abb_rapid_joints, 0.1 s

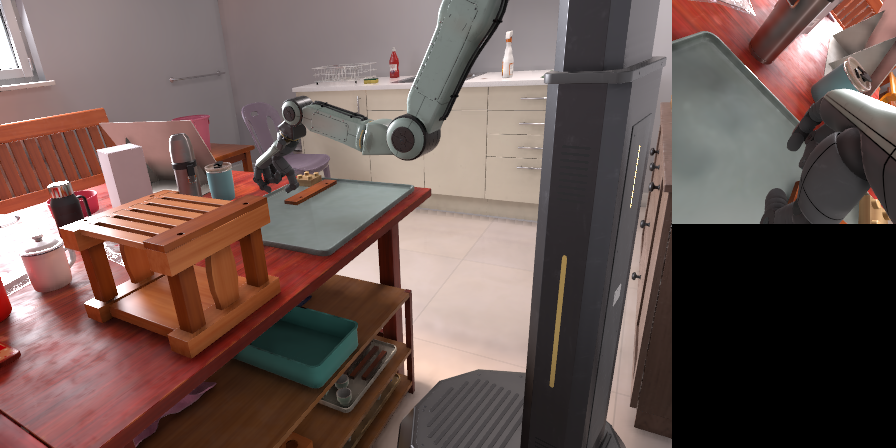R joints -6 20 85 -2 -71 -12, 702 70 71, -2 -15 -99, 96 26 -6, 32, tips 21 21 132, 21 92 133, 8 52 90, -13 49 80. Torso joints 651. Base. Camera -344 901 469, 66 -66 -36, -73 -68 -9
MoveAbsJ [-6.1,20.2,84.8,-1.7,-70.7,-11.7], vmax, fine, tool0;
g_MoveTo 32.0;
Set_thumb [21.0,21.0,132.0];
Set_index [21.3,92.0,133.4];
Set_middle [7.9,52.3,89.6];
Set_ring [-13.3,48.8,80.1];
Set_torso [650.7];
Set_base [0.0,0.0,0.0];

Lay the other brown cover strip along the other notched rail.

MoveAbsJ [-6.1,20.1,85.2,-1.7,-70.9,-11.7], vmax, fine, tool0;
g_MoveTo 32.2;
Set_thumb [21.3,20.9,131.8];
Set_middle [7.9,52.3,89.7];
Set_ring [-13.3,48.8,80.2];
Set_base [41.2,0.0,0.0];
